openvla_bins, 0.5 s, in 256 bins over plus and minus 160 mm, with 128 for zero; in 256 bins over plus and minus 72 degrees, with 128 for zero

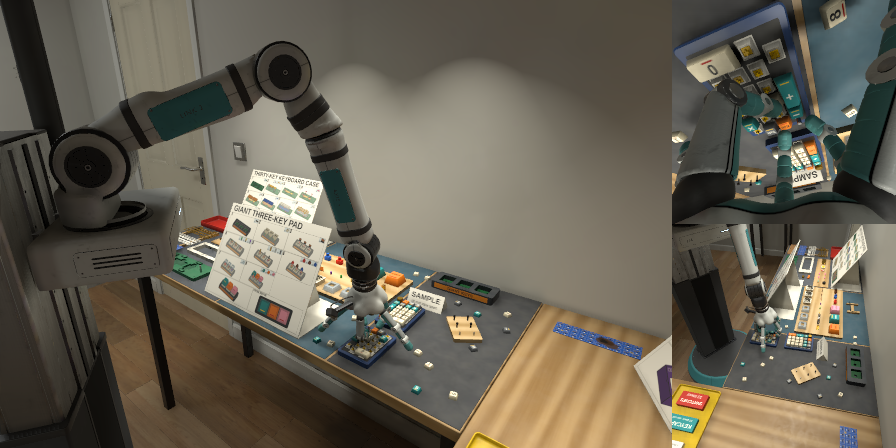R 83 273 1037, 10 86 50, 36 -50 79, 42, tips 0 -17 137, 113 -36 129, 20 28 146, -20 29 147, -112 -36 129. Base. Camera 644, -2 -94 -34

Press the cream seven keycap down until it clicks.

134 108 130 128 128 128 113 128 115 129 128 128 128 128 128 128 128 128 128 128 128 128 128 128 128
